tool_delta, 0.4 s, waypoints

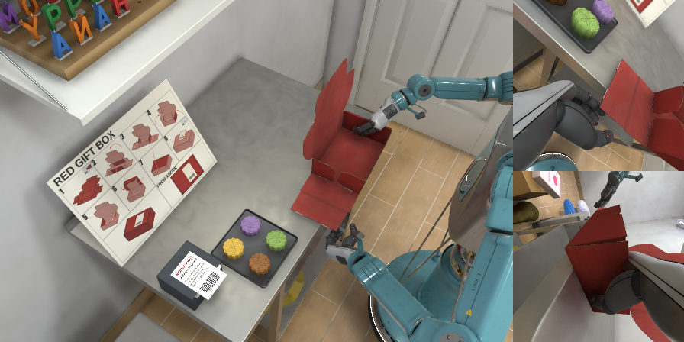R 331 1097 1000, -60 77 24, -56 -18 -81, 1, tips 11 40 123, 21 55 124, 4 57 125. L 245 1110 640, 31 29 91, 75 -66 -5, 28, tips 15 -25 124, 21 -69 125, 4 -69 125. Base. Camera 1116, 0 80 60, 100 0 0

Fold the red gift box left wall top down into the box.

R505498505500498499499t505514495i500493497m500493497 L525508503506517491501t500500500i500500500m500500500 B500500500
